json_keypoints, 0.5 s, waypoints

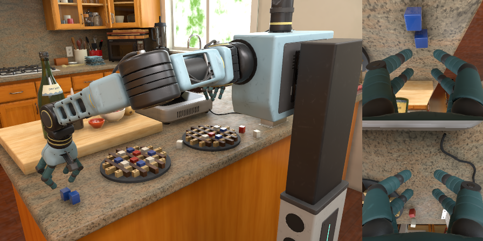R 534 -234 120, -1 0 -100, 3 -100 0, 34, tips 19 -25 131, 19 25 131, -19 25 131, -19 -25 131. L 352 586 63, 37 1 -93, -3 100 0, 32, tips 18 24 131, 19 -24 131, -19 -24 131, -19 23 131. Base. Camera -426 784 469, 73 -61 -32, -65 -76 -2
{"right": {"points": [534.4, -233.8, 239.8, 533.1, -206.7, 119.8, 534.5, -261.0, 119.8], "thumb": [18.6, -25.1, 131.3], "index": [18.6, 25.3, 130.6], "middle": [-18.6, 24.9, 130.9], "ring": [-18.6, -24.8, 131.0]}, "left": {"points": [306.6, 584.5, 174.7, 350.7, 612.2, 63.5, 352.4, 560.3, 63.3], "thumb": [18.4, 24.4, 131.4], "index": [18.6, -23.7, 131.3], "middle": [-18.6, -23.7, 131.0], "ring": [-18.6, 23.2, 130.7]}, "base": [0.0, 0.0, 0.000]}

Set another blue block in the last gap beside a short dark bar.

{"right": {"points": [534.7, -233.2, 239.9, 533.3, -206.0, 120.0, 534.8, -260.4, 119.9], "thumb": [18.6, -25.5, 130.9], "index": [18.6, 25.4, 130.6], "middle": [-18.6, 24.3, 130.3], "ring": [-18.6, -25.1, 130.9]}, "left": {"points": [305.0, 581.4, 149.3, 347.9, 610.9, 38.1, 351.6, 558.8, 37.9], "thumb": [18.4, 24.4, 131.3], "index": [18.6, -23.8, 131.2], "middle": [-18.6, -23.8, 130.9], "ring": [-18.6, 23.5, 130.8]}, "base": [0.2, 0.2, 0.000]}
